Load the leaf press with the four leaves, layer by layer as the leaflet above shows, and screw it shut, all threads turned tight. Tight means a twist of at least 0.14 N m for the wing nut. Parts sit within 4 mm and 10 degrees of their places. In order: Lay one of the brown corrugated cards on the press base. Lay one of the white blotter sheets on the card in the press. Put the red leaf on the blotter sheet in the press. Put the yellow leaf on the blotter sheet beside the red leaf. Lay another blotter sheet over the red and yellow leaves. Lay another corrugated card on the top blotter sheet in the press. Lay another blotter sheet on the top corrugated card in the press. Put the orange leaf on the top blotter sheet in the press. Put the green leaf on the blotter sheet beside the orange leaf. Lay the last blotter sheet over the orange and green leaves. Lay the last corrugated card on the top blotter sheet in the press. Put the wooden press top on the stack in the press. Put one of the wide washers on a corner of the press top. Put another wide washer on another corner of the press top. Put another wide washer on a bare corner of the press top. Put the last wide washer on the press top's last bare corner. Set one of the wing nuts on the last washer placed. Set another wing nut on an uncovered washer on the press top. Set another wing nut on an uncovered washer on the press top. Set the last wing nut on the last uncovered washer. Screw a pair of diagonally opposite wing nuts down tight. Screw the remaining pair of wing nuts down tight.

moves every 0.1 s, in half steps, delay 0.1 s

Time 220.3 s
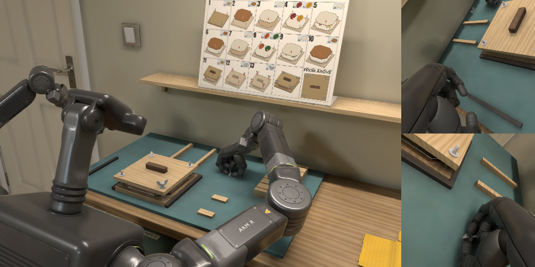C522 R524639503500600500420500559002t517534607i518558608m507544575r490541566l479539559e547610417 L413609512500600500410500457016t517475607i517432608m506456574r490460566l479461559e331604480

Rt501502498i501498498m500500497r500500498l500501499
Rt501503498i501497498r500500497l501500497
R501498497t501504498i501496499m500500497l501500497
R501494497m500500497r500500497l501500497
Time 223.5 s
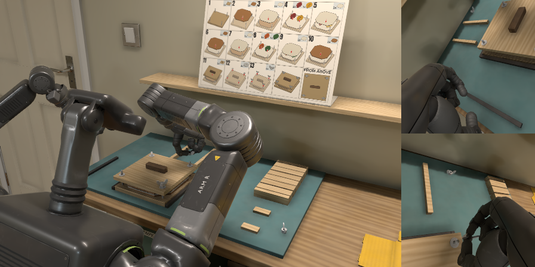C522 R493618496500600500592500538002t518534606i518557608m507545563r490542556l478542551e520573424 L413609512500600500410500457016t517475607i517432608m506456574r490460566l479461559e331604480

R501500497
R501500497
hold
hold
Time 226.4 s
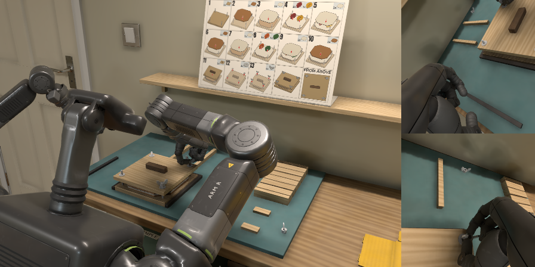C522 R493625496494600503586503552002t517534606i519557608m507545563r490542556l478542551e528578422 L413609512500600500410500457016t517475607i517432608m506456574r490460566l479461559e331604480

R499504498
R501504497
R501504497e497498502
R501504497
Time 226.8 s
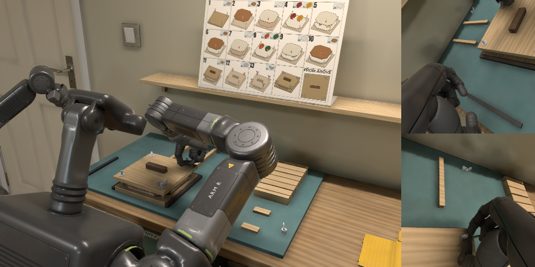C522 R493626496494600503586503552002t517534606i519557607m507545563r490542556l478542551e528578422 L413608512500600500410500457016t517475607i517432608m506456574r490460566l479461559e331604480

R501502497
R501504497
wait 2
Rt500502499i500498499
Rt500500501i500499500
Rt500499500i500501500
Rt500498500i500502500
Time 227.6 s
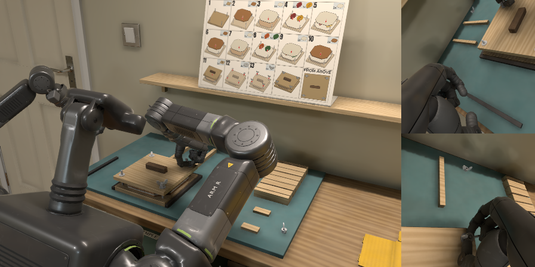C522 R493626496494600503586503552004t517533606i519558607m507545563r490542556l478542551e528578422 L413609512500600500410500457016t517475607i517432608m506456574r490460566l479461559e331604480

Rt500497500i500502500
Rt500497501i499503500
Rt500492500i499509500m500499505r500500503l500499503
Rt500494501r500499504
Rt500497499m499499511r500498507l501498506
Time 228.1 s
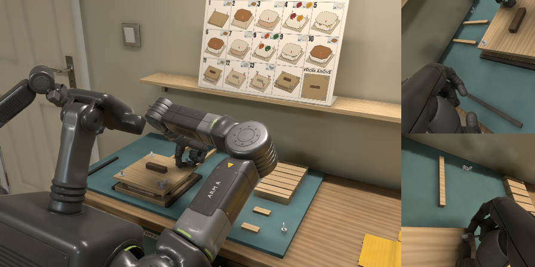C522 R493626496494600503586503552015t517525607i518566607m507544565r490542558l478541553e528577422 L413608512500600500410500457016t517475607i517432608m506456574r490460566l479461559e331604480

Rm499500509l501499503
R502500499m500500509r500500503
R502500499m500501508r500500502l500500502
R502492499500498500500m500501509r500500502
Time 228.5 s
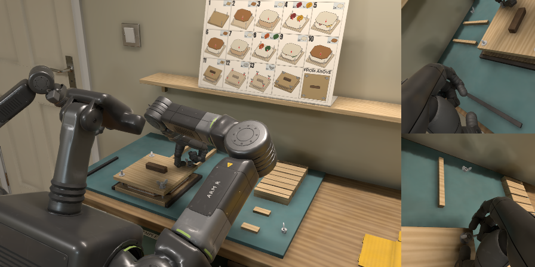C522 R493625496495600503586503552015t517525606i517568607m506542572r490541564l479540557e528577422 L413609512500600500410500457016t517475607i517432608m506456574r490460566l479461559e331604480

R502480499m499502509r500500502
R505468502499498498500m500503507l500500502
R506456503499494494500i500501500m500502501
R519454517496484489500m500500495
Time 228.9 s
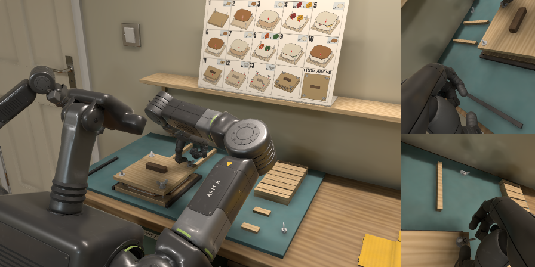C522 R494620497497600502584502554016t517525606i518568607m506545580r490541566l478539559e527575422 L413609512500600500410500457016t517475607i517432608m506456574r490460566l479461559e331604480

R538462538492476482500m500499494
R557478560486470476500m500498497e476502518
R570490571485468474500m500499498e473508525
R578498578484466472500m500500499
